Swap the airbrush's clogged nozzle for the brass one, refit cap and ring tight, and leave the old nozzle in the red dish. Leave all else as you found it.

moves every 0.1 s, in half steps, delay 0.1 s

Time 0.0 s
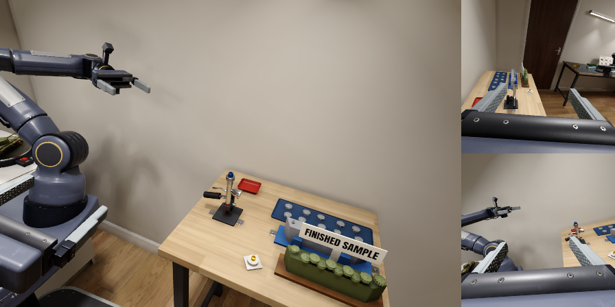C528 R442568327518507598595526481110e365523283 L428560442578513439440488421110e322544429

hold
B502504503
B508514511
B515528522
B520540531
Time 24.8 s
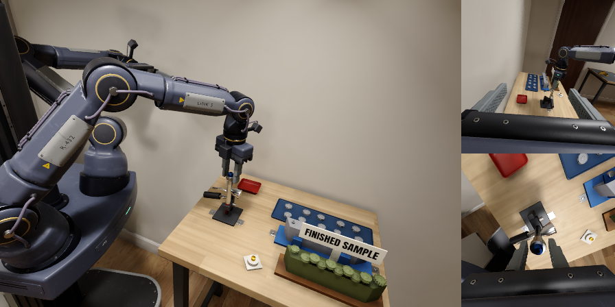C528 R508614413500600500566500425036e440538377 L439560487589513456457488410110e338543453

hold
R498498498502500500464
hold
hold
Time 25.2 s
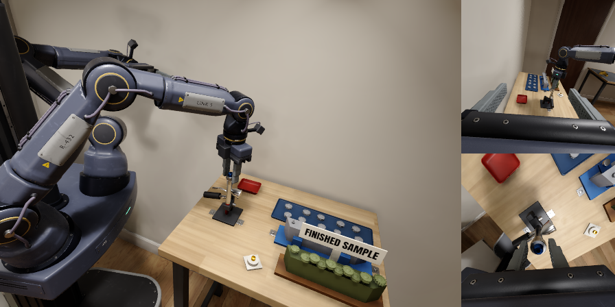C528 R507614413500600500560501420036e440538378 L439560487589513456457488410110e338543453

R500500498
hold
hold
hold
hold
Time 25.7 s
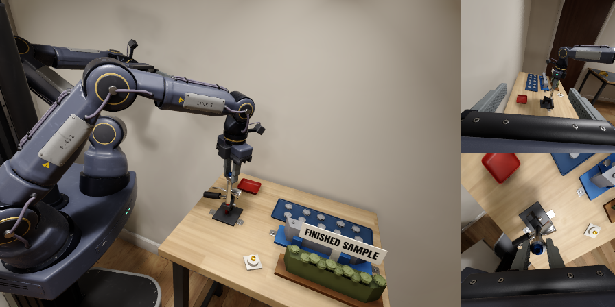C528 R508614413500600500561501420027e440538378 L439560487589513456457488410110e338543453

hold
hold
R498498498500454498500
R498498498500410498500
R498496496498394500500
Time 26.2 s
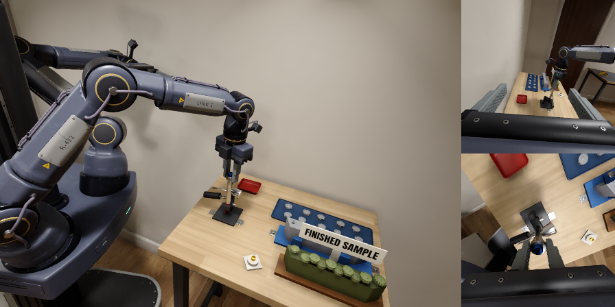C528 R508614413500600501577500437027e440538377 L439560487589513456457488410110e338543453

R498496496498394500500
R498496496500394498500
R498494496500394498500
R498494496500394500500
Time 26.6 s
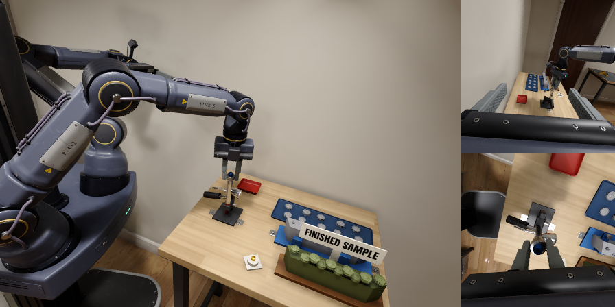C528 R507614414500600500599500511027e443538372 L439560487589513456457488410110e338543453

R500494496500394500500
R500494496500394498500
R500494496500394498500
R500494498500392500500e517510475
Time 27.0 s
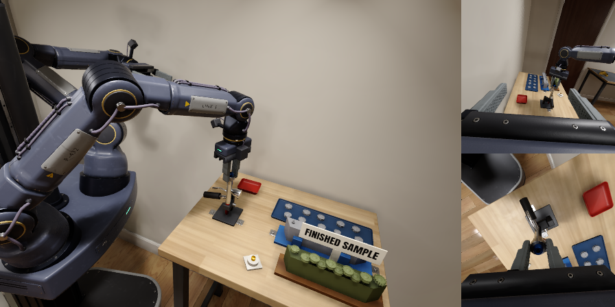C528 R507614413500600500562500579027e446539368 L439560487589513456457488410110e338543453

R500494498500392500500
R500494498500394500500
R500494498500394500500
R500494498500394500500
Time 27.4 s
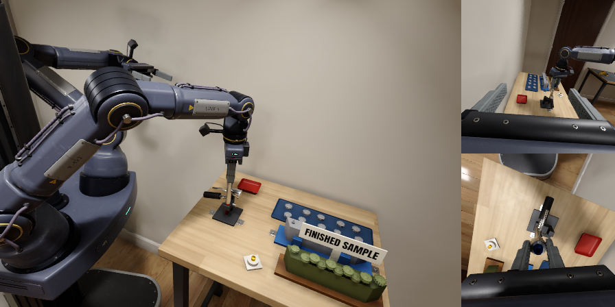C528 R507614413500600500485500599027e449541363 L439560487589513456457488410110e338543453

R500494498500396500500
R500494498500396500500
R500494500500394500500
R500494500500394500500
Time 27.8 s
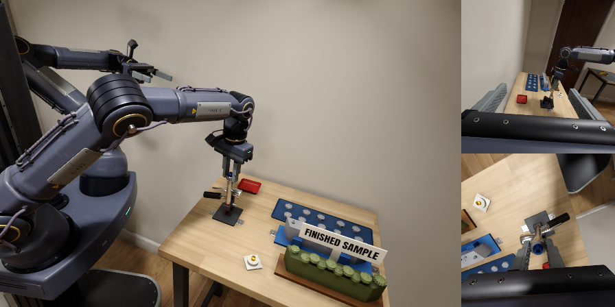C528 R507614413500600500419500559027e452543360 L439560487589513456457488410110e338543453

R500494500502394500500
R500494500502394500500
R500494500500394500500
R498494500500394500500
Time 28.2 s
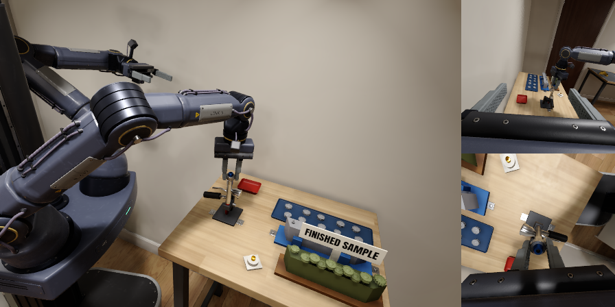C528 R508614413500600500401500483027e454546357 L439560487589513456457488410110e338543453

R498494500502392500500e515518485
R498492500502394500500
R498492500500394500500
R498492500500396500500
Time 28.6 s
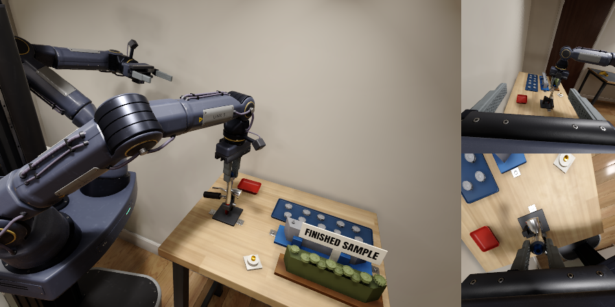C528 R508614413500600500444500417027e457549353 L439560487589513456457488410110e338544453

R498492500500394500500
R498492500500396500500
R498492498500396500500
R498492498500394500500e513518489
